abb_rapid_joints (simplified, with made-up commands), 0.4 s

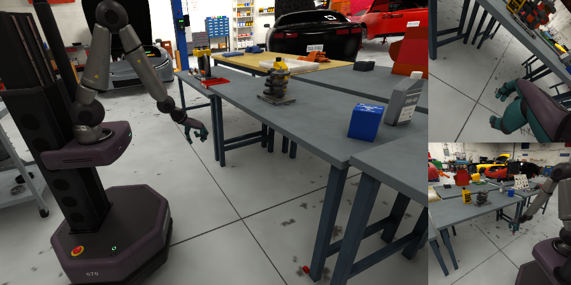R joints -16 29 2 130 -1 -17 -1, 443 146 568, 1 0 -100, 94 34 1, 40, tips 15 19 124, 24 74 125, 6 75 125, -10 41 65, -22 39 59. Torso joints 380. Base. Camera 543 -818 1059, -2 88 -47, 100 -2 -7
MoveAbsJ [-16.5,28.9,2.0,130.3,-0.6,-16.8,-1.2], v10, fine, tool0;
g_MoveTo 40.4;
Set_thumb [15.1,18.8,124.0];
Set_index [23.8,74.0,125.2];
Set_middle [6.3,74.5,125.2];
Set_ring [-9.8,40.7,65.5];
Set_little [-21.6,39.2,59.4];
Set_torso [379.6];
Set_base [0.0,0.0,0.0];

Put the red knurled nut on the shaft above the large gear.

MoveAbsJ [-16.6,27.5,1.8,130.3,-1.2,-15.4,-0.6], v80, fine, tool0;
g_MoveTo 40.3;
Set_thumb [15.3,18.9,124.0];
Set_index [23.7,73.8,125.2];
Set_middle [6.2,74.6,125.2];
Set_little [-21.4,39.3,59.5];
Set_torso [345.5];
Set_base [0.1,0.1,0.0];
